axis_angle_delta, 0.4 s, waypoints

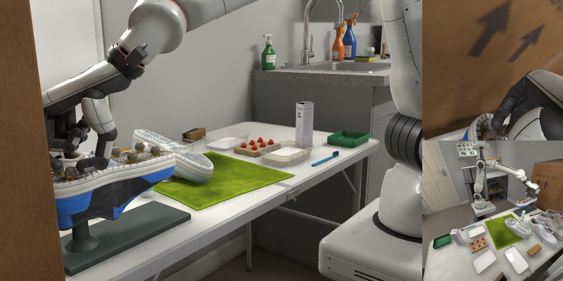R 456 528 859, 7 8 -99, 74 67 11, 8, tips 24 45 155, 25 89 156, 9 62 105, -14 57 93, -30 55 84. Base. Camera -164 844 1072, 66 -71 -24, -73 -68 -3

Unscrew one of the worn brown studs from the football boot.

position: 0.0 -0.1 -0.3; rotation: -0.04 -0.03 -1.00 14.5; gripper: 0.9; thumb: 0.0 0.0 -0.1; index: 0.0 0.0 0.0; middle: 0.0 0.0 0.0; ring: 0.0 0.0 0.0; little: -0.1 0.1 -0.1
base: 0.0 0.0 0.0
